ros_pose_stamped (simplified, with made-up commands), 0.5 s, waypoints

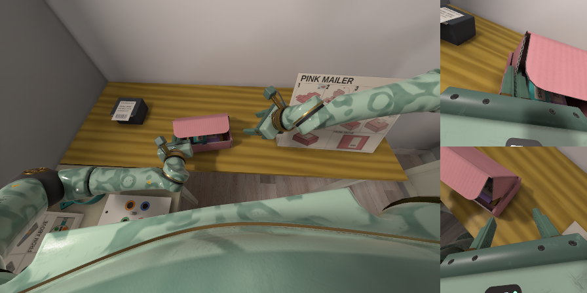R 425 -172 950, 54 35 -77, 70 -69 17, 70. L 462 114 883, 94 2 -33, 4 -100 4, 2. Base. Head -8 62. Camera 122 -9 1377, 47 -7 -88, -14 -99 0
right_pose: {position: {x: 0.4253, y: -0.1722, z: 0.9504}, orientation: {x: -0.855, y: -0.389, z: -0.339, w: 0.053}}
right_gripper: {position: 0.0701}
left_pose: {position: {x: 0.4616, y: 0.1143, z: 0.8834}, orientation: {x: 0.814, y: 0.028, z: 0.580, w: 0.006}}
left_gripper: {position: 0.0020}
base: {forward: 0.0000, left: 0.0000, turn_left: 0.000}
head: {pan: -0.141, tilt: 1.081}

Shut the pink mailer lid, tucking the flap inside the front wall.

right_pose: {position: {x: 0.4436, y: -0.1317, z: 0.9840}, orientation: {x: -0.821, y: -0.527, z: -0.208, w: 0.075}}
left_pose: {position: {x: 0.4616, y: 0.1149, z: 0.8832}, orientation: {x: 0.813, y: 0.028, z: 0.582, w: 0.006}}
left_gripper: {position: 0.0000}
base: {forward: -0.0004, left: 0.0002, turn_left: 0.001}
